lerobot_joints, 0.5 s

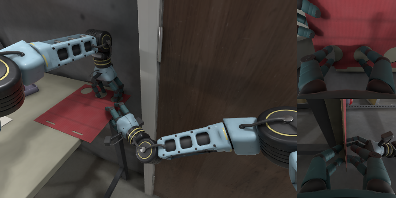R joints 92 5 -118 96 -27 -51 127, 528 193 3, 69 72 0, 0 0 100, 18, tips 19 -17 131, 19 17 131, -19 17 131, -19 -17 131. L joints 113 22 -123 49 -59 87 96, 614 237 14, 0 0 -100, 24 97 0, 64, tips 19 40 131, 19 -40 131, -19 -41 131, -19 41 131. Torso joints 460. Base. Head 7 37. Camera 140 11 374, 79 10 -61, 12 -99 0
{"right_j1.pos": 92.2, "right_j2.pos": 5.0, "right_j3.pos": -118.0, "right_j4.pos": 95.7, "right_j5.pos": -26.5, "right_j6.pos": -50.7, "right_j7.pos": 127.4, "right_grip.pos": 16, "right_thumb_x.pos": 18.6, "right_thumb_y.pos": -17.0, "right_thumb_z.pos": 131.3, "right_index_x.pos": 18.6, "right_index_y.pos": 17.2, "right_index_z.pos": 131.1, "right_middle_x.pos": -18.6, "right_middle_y.pos": 17.2, "right_middle_z.pos": 131.1, "right_ring_x.pos": -18.6, "right_ring_y.pos": -17.2, "right_ring_z.pos": 131.2, "left_j1.pos": 113.0, "left_j2.pos": 22.0, "left_j3.pos": -123.2, "left_j4.pos": 49.2, "left_j5.pos": -58.6, "left_j6.pos": 87.2, "left_j7.pos": 96.2, "left_grip.pos": 57, "left_thumb_x.pos": 18.7, "left_thumb_y.pos": 40.0, "left_thumb_z.pos": 131.1, "left_index_x.pos": 18.6, "left_index_y.pos": -40.1, "left_index_z.pos": 130.8, "left_middle_x.pos": -18.6, "left_middle_y.pos": -40.9, "left_middle_z.pos": 131.0, "left_ring_x.pos": -18.6, "left_ring_y.pos": 40.7, "left_ring_z.pos": 131.0, "t1.pos": 460.2, "forward.pos": 0.0, "left.pos": 0.0, "turn_left.pos": 0.0, "pan.pos": 6.9, "tilt.pos": 37.4}

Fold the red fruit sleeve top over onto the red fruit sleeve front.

{"right_j1.pos": 92.0, "right_j2.pos": 4.2, "right_j3.pos": -117.7, "right_j4.pos": 95.9, "right_j5.pos": -24.6, "right_j6.pos": -52.7, "right_j7.pos": 125.8, "right_grip.pos": 0, "right_thumb_x.pos": 18.6, "right_thumb_y.pos": -5.5, "right_thumb_z.pos": 131.3, "right_index_x.pos": 18.6, "right_index_y.pos": 7.5, "right_index_z.pos": 131.1, "right_middle_x.pos": -18.6, "right_middle_y.pos": 7.5, "right_middle_z.pos": 131.1, "right_ring_x.pos": -18.6, "right_ring_y.pos": -7.6, "right_ring_z.pos": 131.2, "left_j1.pos": 115.1, "left_j2.pos": 21.9, "left_j3.pos": -121.9, "left_j4.pos": 47.5, "left_j5.pos": -58.3, "left_j6.pos": 90.4, "left_j7.pos": 91.8, "left_grip.pos": 57, "left_thumb_x.pos": 18.6, "left_thumb_y.pos": 39.4, "left_thumb_z.pos": 131.1, "left_index_x.pos": 18.6, "left_index_y.pos": -40.3, "left_index_z.pos": 130.7, "left_middle_x.pos": -18.6, "left_middle_y.pos": -40.3, "left_middle_z.pos": 130.8, "left_ring_x.pos": -18.6, "left_ring_y.pos": 39.2, "left_ring_z.pos": 131.0, "t1.pos": 460.3, "forward.pos": 0.0, "left.pos": 0.1, "turn_left.pos": 0.0, "pan.pos": 6.9, "tilt.pos": 37.4}
